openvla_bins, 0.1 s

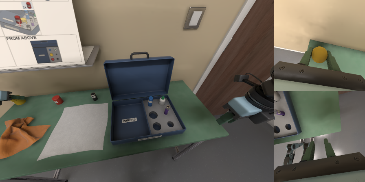R 327 108 337, -2 66 75, 98 -12 13, 29. L -737 45 560, -9 16 98, 99 -12 11, 43. Base. Head 0 44. Camera 460, 0 -72 -69

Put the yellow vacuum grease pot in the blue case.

128 128 128 128 128 128 68 135 123 121 128 130 131 87 128 128 128 128 128
